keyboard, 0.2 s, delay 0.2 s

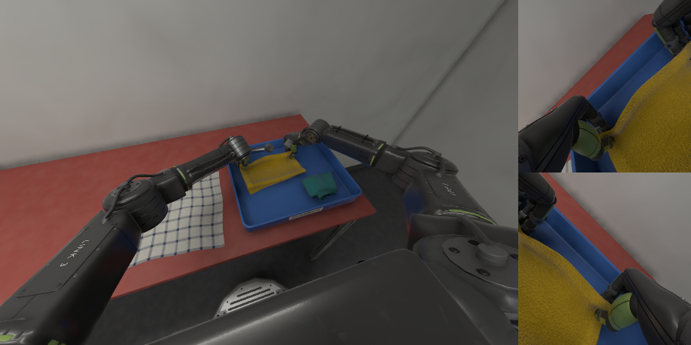R 132 573 562, -1 100 1, -47 -1 88, 5, tips 14 28 125, 20 48 125, 4 48 126, -12 47 121, -28 49 109. L -64 575 498, -1 100 -1, 14 -1 -99, 3, tips 15 -28 124, 20 -46 124, 5 -47 126, -13 -47 122, -28 -49 109. Base. Camera 608, 0 78 62, 100 0 0

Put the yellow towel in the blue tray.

R> r3 w1 z45 thumb 0 -11 0 index 0 13 -1 middle 1 10 -1 ring 1 8 -2 little 2 11 0 L> r4 w2 z46 thumb 0 11 1 index 0 -14 -1 middle 1 -11 -1 ring 1 -12 -1 little 1 -9 -1
